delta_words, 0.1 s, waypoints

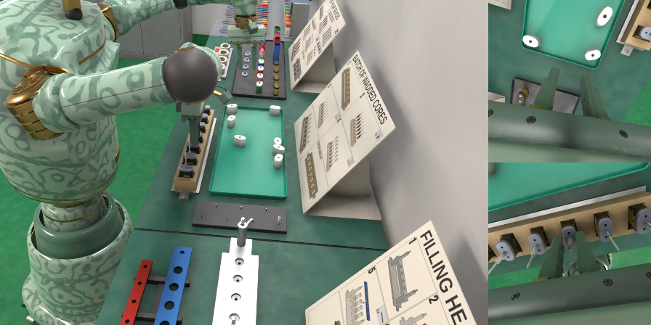R -100 589 888, -1 100 -1, -6 -1 -100, 18. L 37 509 1180, 8 99 -11, -100 8 0, 30. Base. Camera 678, 3 60 80, 100 -5 0

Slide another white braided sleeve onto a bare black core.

R up 30 tipaway 0 L up 1 B499500499
